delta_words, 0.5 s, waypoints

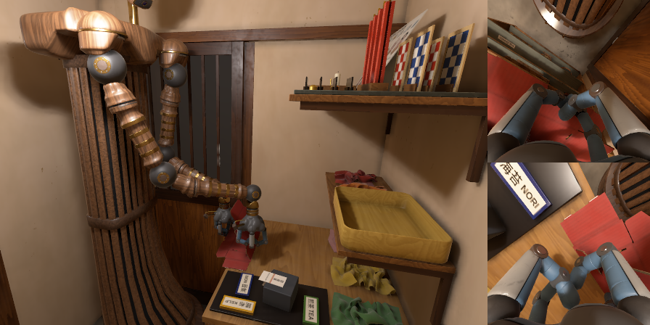R 51 739 1097, 0 99 -17, 4 17 98, 118, tips 0 3 98, 9 4 117, -4 140 161, -12 2 119. L -96 810 1346, 1 100 0, -92 1 40, 116, tips 0 -9 134, -3 -4 150, 1 -144 158, -6 0 167. Base. Camera 1624, 0 26 96, 100 -2 0

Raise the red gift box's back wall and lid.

R right 55 down 5 near 67 tipnear 1 ccw 4 open 10t500488564i503498411m511500500r497501405 L left 3 down 8 away 2 tipaway 2 tipleft 4 open 10t500520531i515502377m495509507r511500492 B500500500
